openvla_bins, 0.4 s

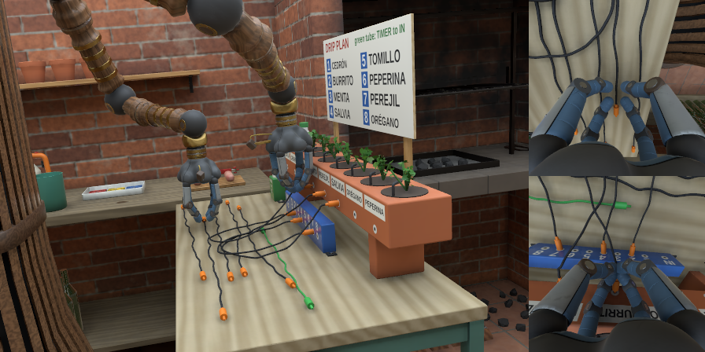R 87 32 1364, 13 97 21, 49 -25 84, 1, tips 0 -10 176, 10 0 176, 1 10 177, -10 -1 176. L -187 120 1459, 8 98 20, -56 21 -80, 27, tips 0 23 179, 23 0 179, 0 -23 179, -23 0 179. Base. Camera 434, -9 -98 -20

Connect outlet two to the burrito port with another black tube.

132 123 128 132 135 116 0 128 128 128 128 128 128 128 128 128 128 128 128 128 128 128 128 128 128 35 128 128 128 128 128 128 128 128 128 128 128 128 128 128 128
